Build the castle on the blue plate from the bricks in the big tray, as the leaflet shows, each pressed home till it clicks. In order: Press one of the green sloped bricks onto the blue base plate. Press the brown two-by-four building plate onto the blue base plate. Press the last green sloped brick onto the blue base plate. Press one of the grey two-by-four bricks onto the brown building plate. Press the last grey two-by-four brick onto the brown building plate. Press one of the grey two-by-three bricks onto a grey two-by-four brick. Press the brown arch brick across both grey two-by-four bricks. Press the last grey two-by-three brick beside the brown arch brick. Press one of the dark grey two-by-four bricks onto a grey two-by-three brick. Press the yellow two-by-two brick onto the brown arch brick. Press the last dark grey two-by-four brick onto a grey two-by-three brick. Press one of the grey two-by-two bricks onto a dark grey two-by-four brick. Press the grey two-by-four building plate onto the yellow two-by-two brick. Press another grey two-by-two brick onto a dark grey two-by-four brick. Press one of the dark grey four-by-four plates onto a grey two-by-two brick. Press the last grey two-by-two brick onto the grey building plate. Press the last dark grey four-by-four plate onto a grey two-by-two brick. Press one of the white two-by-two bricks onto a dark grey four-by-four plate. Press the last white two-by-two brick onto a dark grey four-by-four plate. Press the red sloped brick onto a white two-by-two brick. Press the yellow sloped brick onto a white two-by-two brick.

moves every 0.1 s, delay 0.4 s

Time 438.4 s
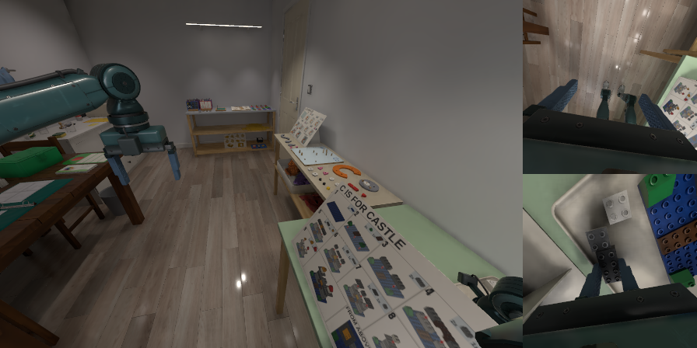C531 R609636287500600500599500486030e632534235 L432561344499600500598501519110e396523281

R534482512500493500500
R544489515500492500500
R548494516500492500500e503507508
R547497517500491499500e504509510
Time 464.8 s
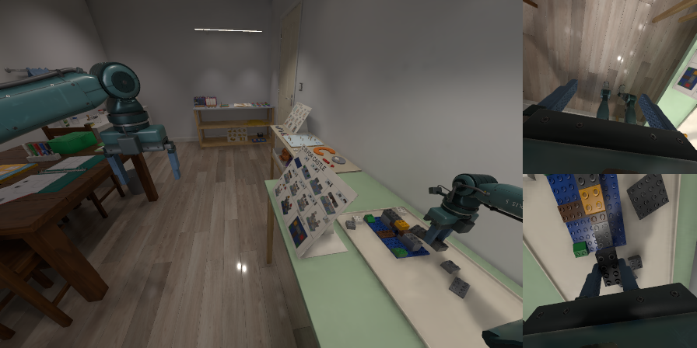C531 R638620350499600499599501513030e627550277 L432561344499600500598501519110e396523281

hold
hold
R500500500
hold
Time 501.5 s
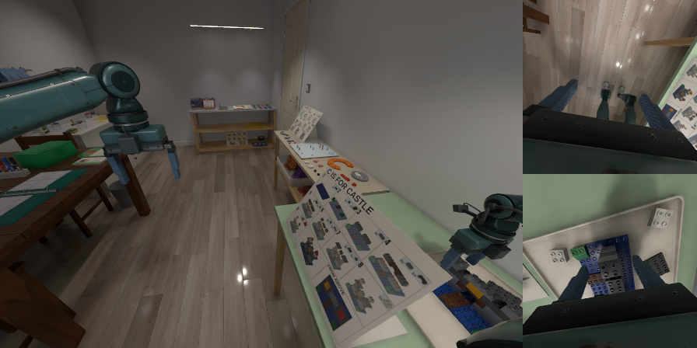C531 R645624330499600499599501514078e632543261 L432560344499600500598501519110e396523281

R512482494500516500500
R514488493500518500500
R516493492500518500500
R516497492500518500500
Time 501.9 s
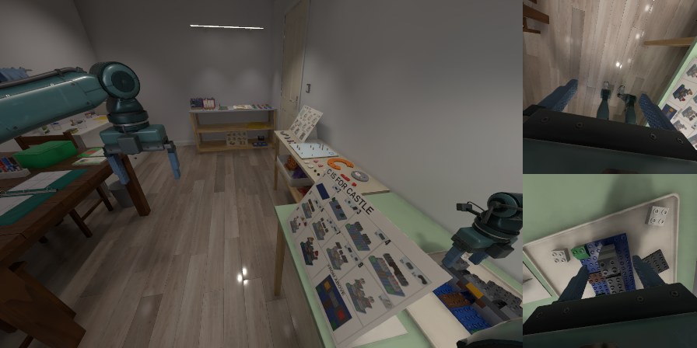C531 R646621330500600500600500508078e632542260 L432560344499600500598501519110e396523281

R516499492500518500500
R516501492500518500500
R516501492500518500500
R516501492500518500500
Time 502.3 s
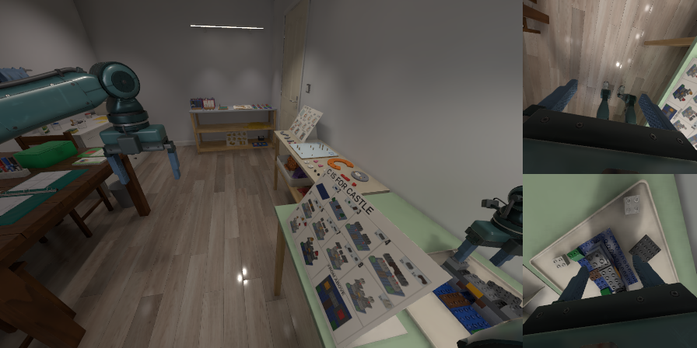C531 R652615327500600500598500482078e633540257 L432560344499600500598501519110e396523281

R516502492500518500500
R516503491500518500500
R516505491500518500500
R515508492500518500500
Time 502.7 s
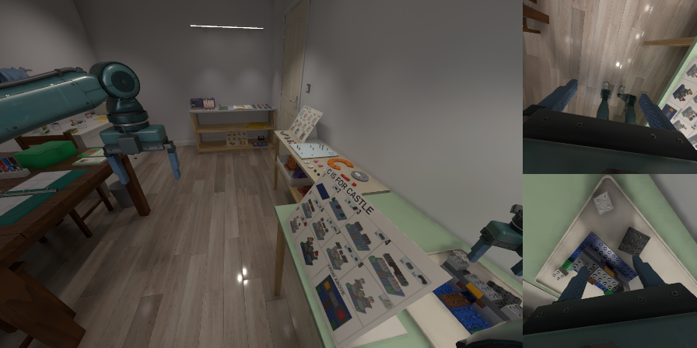C531 R659615324500600500589500455078e633539257 L432560344499600500598501519110e396523281

R514514493500518500500
R513521494500517499500
R510525495500515499500
R506525497500512500500
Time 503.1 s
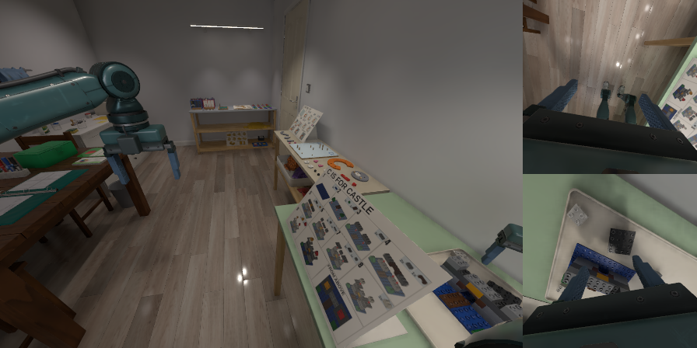C531 R667617320499600500573500432078e633539257 L432560344499600500598501519110e396523281

R503521499500507500500
R501515499
R500508500
R500503500
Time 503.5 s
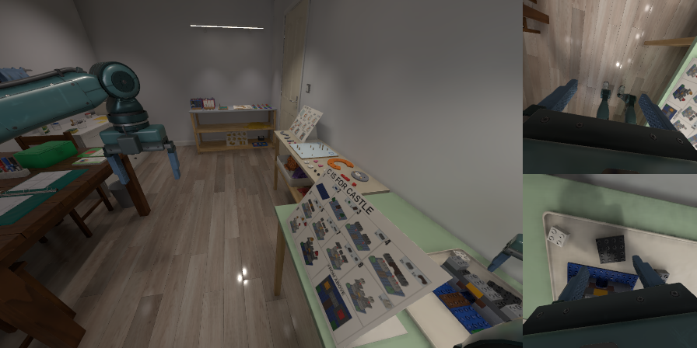C531 R672625317500600500553500415078e632542260 L432560344499600500598501519110e396523281

hold
hold
hold
hold
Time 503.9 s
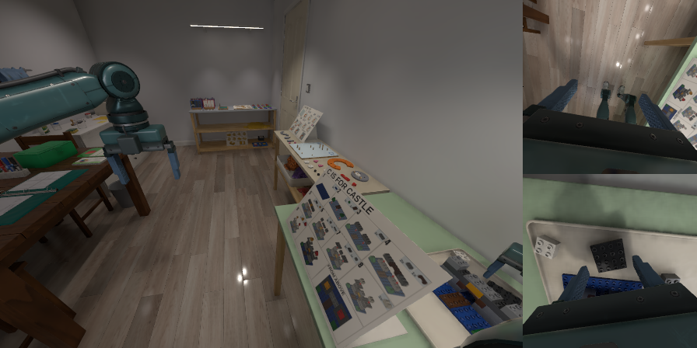C531 R673633317500600500547500412078e632546263 L432560344499600500598501519110e396523281

R501507501500501500500
R501514501
R500517501
R501516500
R500511500
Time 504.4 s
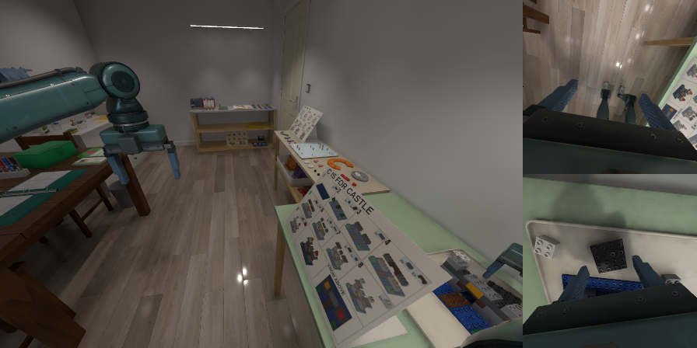C531 R673633317500600500547500412078e632546262 L432560344499600500598501519110e396523281

R500505500
hold
hold
R500500500500500500460
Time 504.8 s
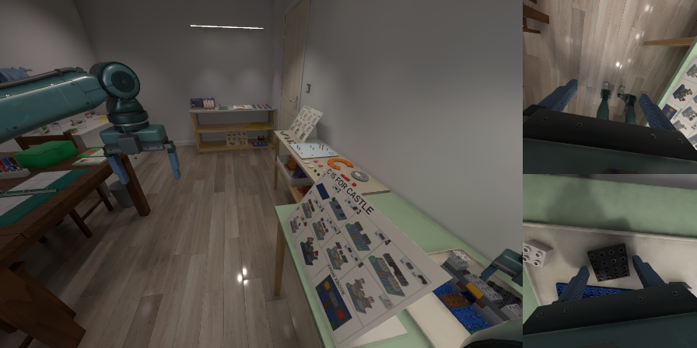C531 R673640317500600500547500412078e631550265 L432560344499600500598501519110e396523281

R500500500500500500460
R500500500500500500460
R500500500500500500460
R500499500500500500490
R500493500500500500490
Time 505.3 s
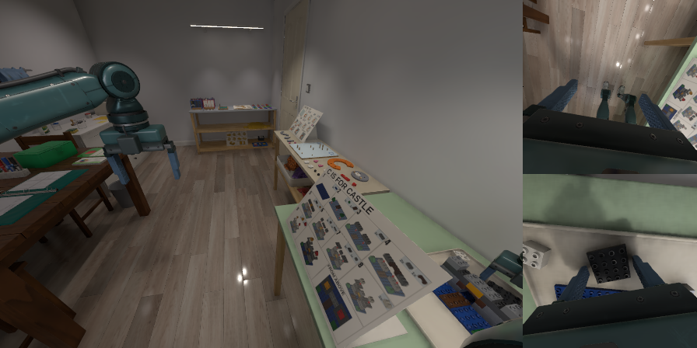C531 R673641317500600500547500412074e631550266 L432560344499600500598501519110e396523281

R500484499500498500490
R497474498500493500500
R495467497500487500500
R492467494500484500500
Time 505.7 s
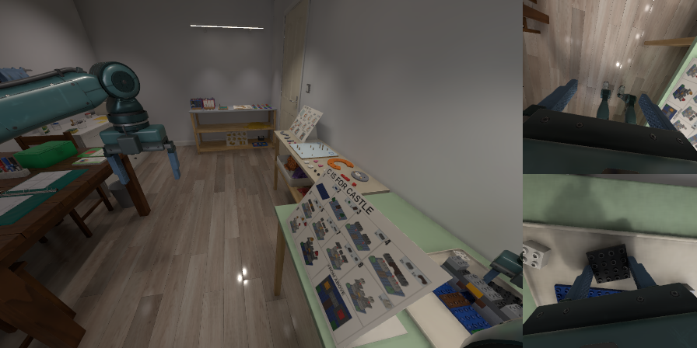C531 R673641317500600500547500412063e631550266 L432560344499600500598501519110e396523281

R489472492499483500500
R488478491499482501500e501485480
R487483491500482501500
R487486490500481501500
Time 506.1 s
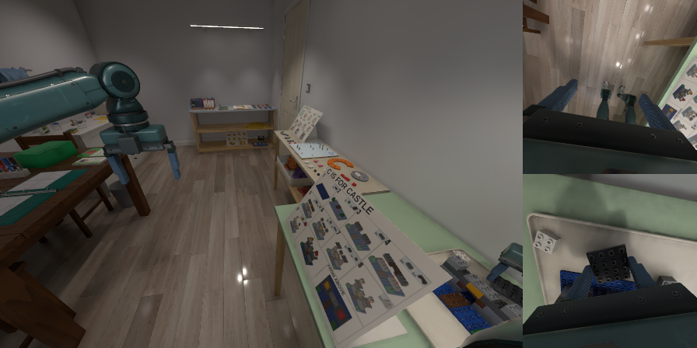C531 R672630316500600500556500417063e632543261 L432560344499600500598501519110e396523281

R487487490500481500500
R486489490500482500500
R486490490500482501500
R486490489500482501500
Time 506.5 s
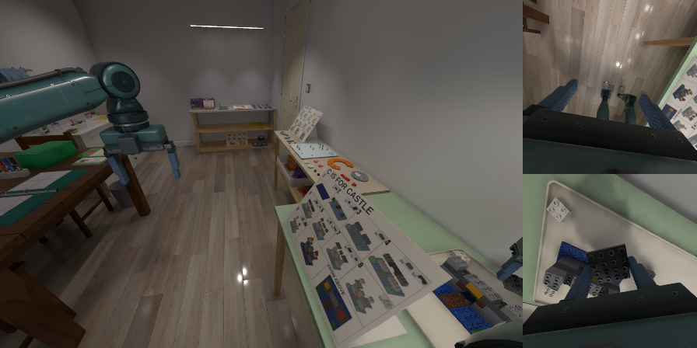C531 R666619312500600500579500439063e633534250 L432561344499600500598501519110e396523281

R487490489500482500500
R487491490499482500500
R486493490499482501500
R486497489500482501500
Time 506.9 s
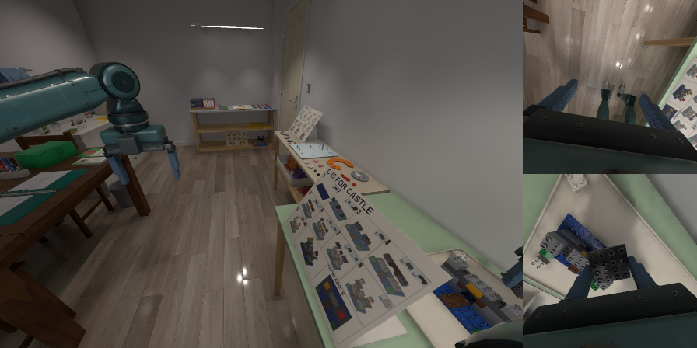C531 R661614308500600500592500461063e632529245 L432561344499600500598501519110e396523281

R487501489500482500500
R489508492500485500500e499501493
R492515495500489500500
R497514498500494500500
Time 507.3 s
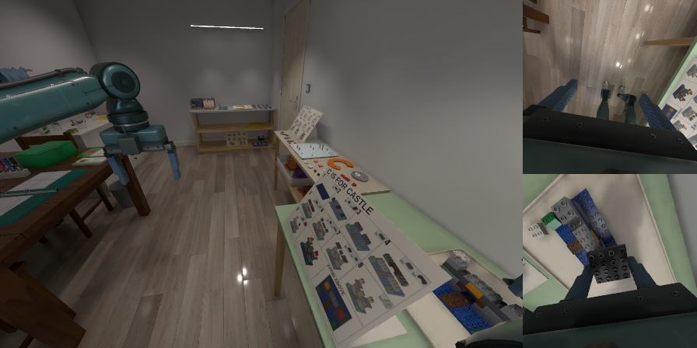C531 R655610303500600500599500488063e631525239 L432561344499600500598501519110e396523281

R500511499
R500506500
R500502500500500500500
hold
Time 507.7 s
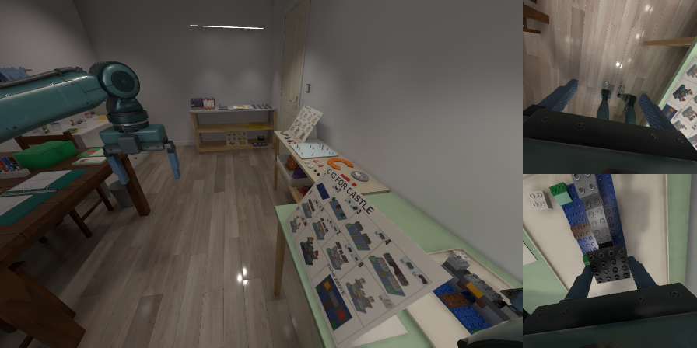C531 R650614299500600500599500512063e630524236 L432560344499600500598501519110e396523281

hold
hold
hold
hold
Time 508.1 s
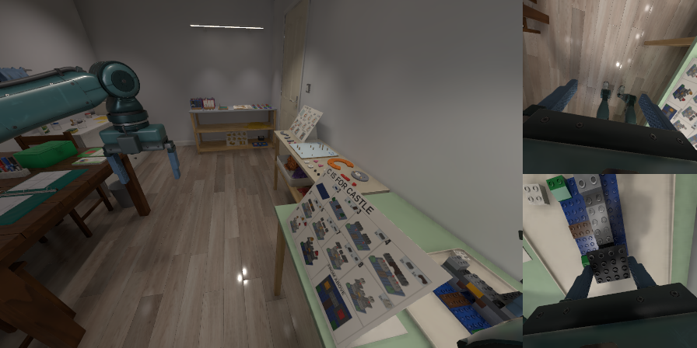C531 R650616299500600500599500513063e631525236 L432560344499600500598501519110e396523281

R500504500500499501500
R499507500
R499506500
R500504499
hold
R500501500
hold
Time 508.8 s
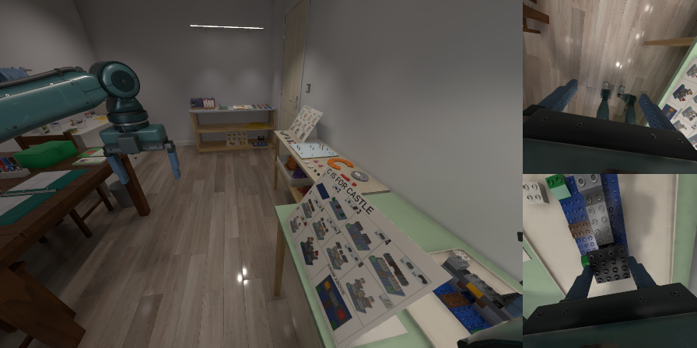C531 R650618299499600500599501514063e631525237 L432560344499600500598501519110e396523281

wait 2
R500504500
R500507500
R500509500
R500509500500500501500
R500509500
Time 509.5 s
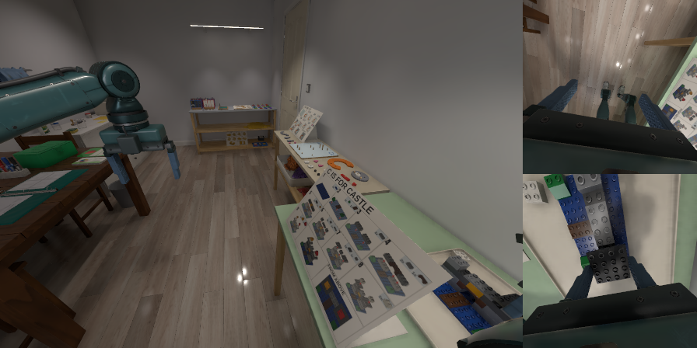C531 R650619299499600500599501514063e631525237 L432560344499600500598501519110e396523281

R500508500
R500505500
R500502500
R500501500
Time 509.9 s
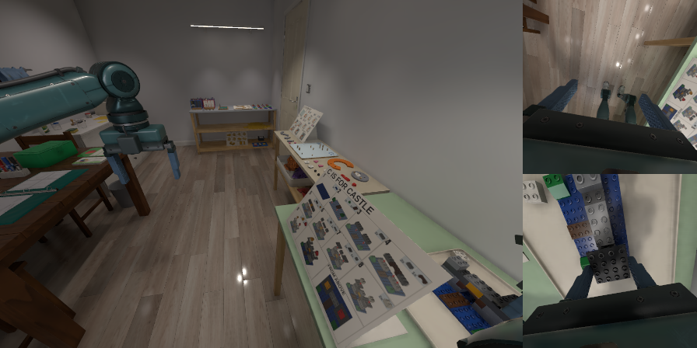C531 R650620299499600500599501514063e632526238 L432560345500600500598500519110e397523281

hold
hold
R500501500500500500510
R500501500500500500509
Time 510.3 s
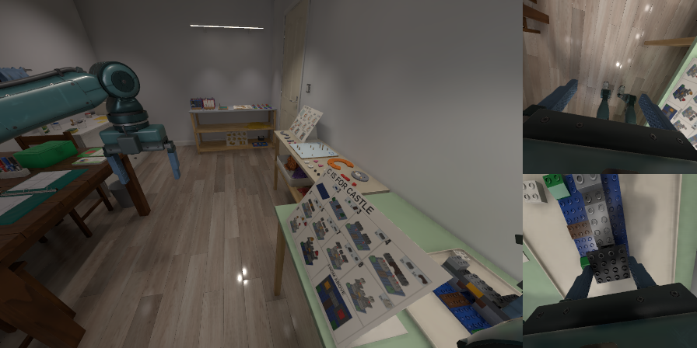C531 R650620299499600500599501514063e631526237 L432560344499600500598501519110e396523281

hold
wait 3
R500500500
hold
R500496500
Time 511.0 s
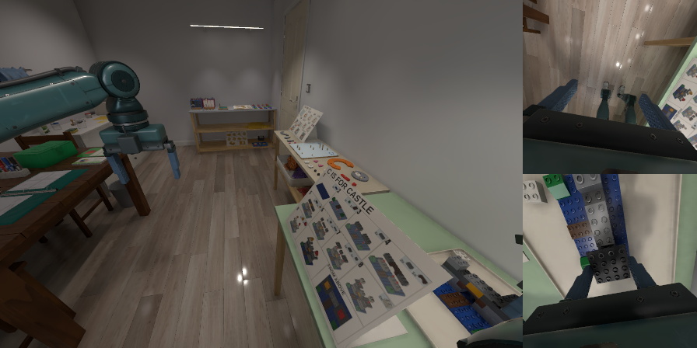C531 R650620299499600500599501514066e631526237 L432560344499600500598501519110e396523281

R500490500500500499500
R502483498
R505479495500499499500
R510483490500498500500
R517494484500498500500
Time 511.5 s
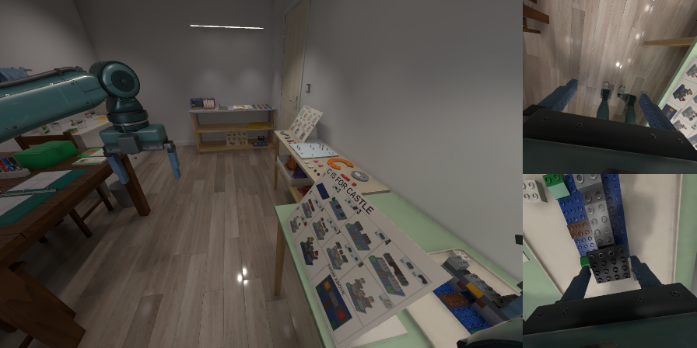C531 R650619299499600500599501514072e631525237 L432560344499600500598501519110e396523281

R523508477500497500500e499502490
R527519472500496500500e501508492
R527526473500496500500e503512497
R523531477499496500500
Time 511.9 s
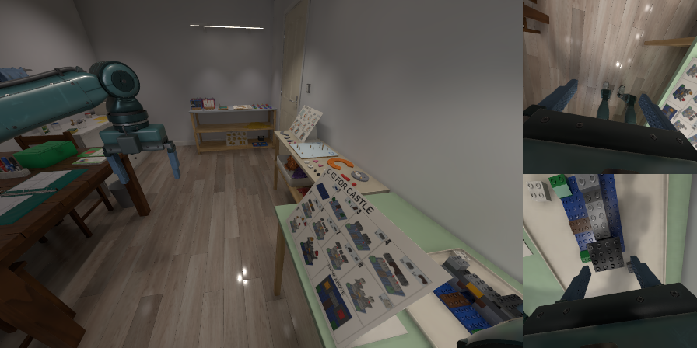C531 R653611296500600500599500516072e629522232 L432560344499600500598501519110e396523281

R517531483
R509526490500499499500
R504519496500499499500
R501513499
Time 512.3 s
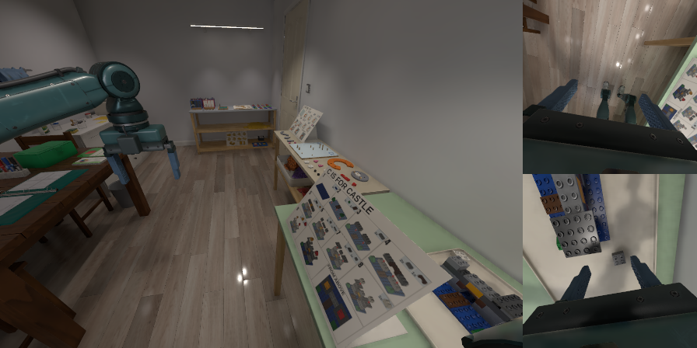C531 R663619286500600500598500520072e630525230 L432560344499600500598501519110e396523281

R500508500
R500504500
hold
hold
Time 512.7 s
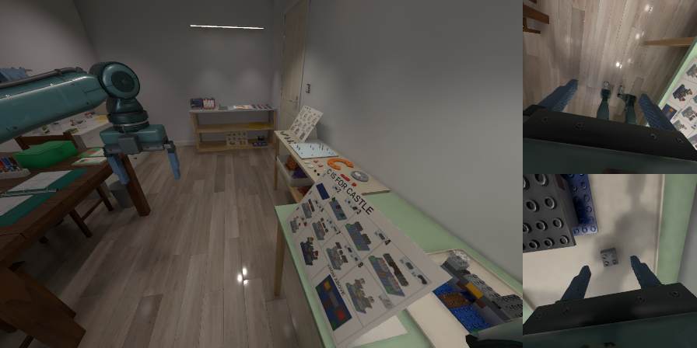C531 R668631281500600500597500523072e632530234 L432560344499600500598501519110e396523281

hold
hold
R499506500501500500474
R499513499
R499515499
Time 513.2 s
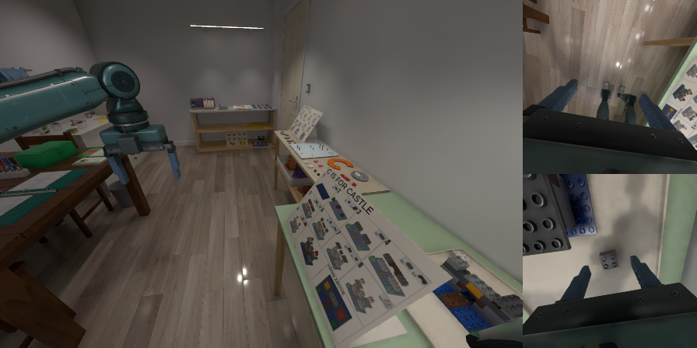C531 R668633281500600500597500523072e632531234 L432560344499600500598501519110e396523281

R500512500
R500508500
R500505500
hold
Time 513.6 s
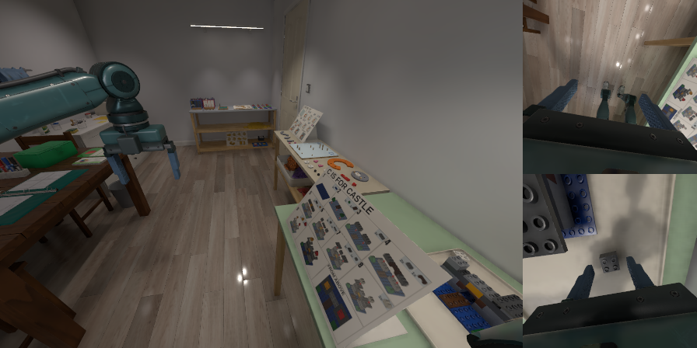C531 R668636280500600500597500523054e632532235 L432560344499600500598501519110e396523281

hold
hold
R500500500500499501460
R500500500500499501460
